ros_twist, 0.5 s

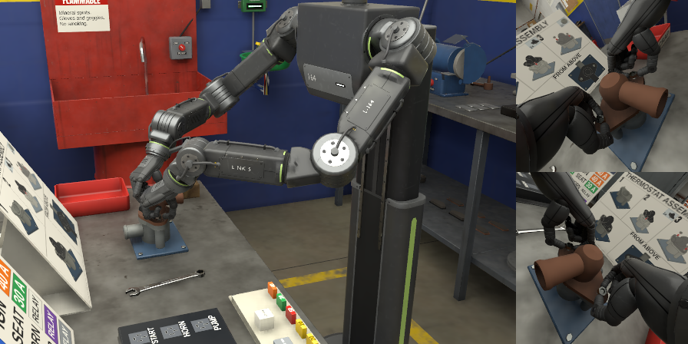R 556 -127 78, -4 17 -99, 97 25 0, 6, tips 14 26 90, 15 53 92, 5 37 62, -8 34 55, -18 33 50. L 574 -25 78, -10 -15 -98, -81 58 0, 6, tips 14 -26 90, 15 -53 92, 5 -36 62, -8 -34 55, -18 -33 50. Base. Camera 991 1117 624, -48 -81 -34, -86 51 1

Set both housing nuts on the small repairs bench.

right_twist: {linear: {x: 0.001, y: 0.000, z: 0.001}, angular: {x: 0.00, y: 0.00, z: -0.04}}
right_gripper: {position: 0.009}
right_thumb: {thumb_x: 0.000, thumb_y: -0.003, thumb_z: 0.000}
right_index: {index_x: -0.001, index_y: 0.004, index_z: 0.000}
right_middle: {middle_x: 0.000, middle_y: 0.000, middle_z: 0.000}
right_ring: {ring_x: 0.000, ring_y: 0.000, ring_z: 0.000}
right_little: {little_x: 0.000, little_y: 0.000, little_z: 0.000}
left_twist: {linear: {x: -0.001, y: 0.000, z: 0.000}, angular: {x: 0.00, y: 0.01, z: 0.51}}
left_gripper: {position: 0.009}
left_thumb: {thumb_x: 0.000, thumb_y: 0.002, thumb_z: 0.000}
left_index: {index_x: 0.000, index_y: -0.003, index_z: 0.000}
left_middle: {middle_x: 0.000, middle_y: 0.000, middle_z: 0.000}
left_ring: {ring_x: 0.000, ring_y: 0.000, ring_z: 0.000}
left_little: {little_x: 0.000, little_y: 0.000, little_z: 0.000}
cmd_vel: {linear: {x: 0.000, y: 0.000}, angular: {z: 0.000}}
